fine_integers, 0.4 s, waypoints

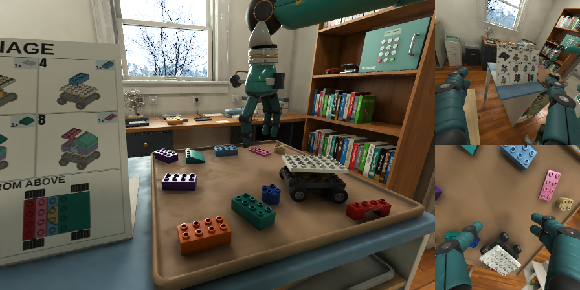R 414 -447 972, 1 -5 -100, 6 -100 5, 83, tips 0 -53 146, 12 48 147, -12 47 147. L 421 455 1199, 58 -79 -19, -76 -61 22, 126, tips 0 75 145, 12 -74 147, -12 -74 147. Base. Head -45 17. Camera 174 -66 1081, 67 -68 -29, -71 -70 0
41420,-44727,97238,30856,991,144,8293,0,-5252,14618,1151,4777,14679,-1152,4726,14667,42133,45548,119854,18764,-6971,13751,12610,0,7515,14544,1152,-7409,14652,-1151,-7409,14652,0,0,0,-7909,2967

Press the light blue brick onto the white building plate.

49762,-46156,95199,30776,-5787,135,7740,0,-4799,14624,1152,4627,14677,-1151,4678,14665,42141,45551,119835,18758,-6968,13750,12610,0,7515,14544,1151,-7410,14652,-1152,-7410,14652,-1,5,2,-7904,2967
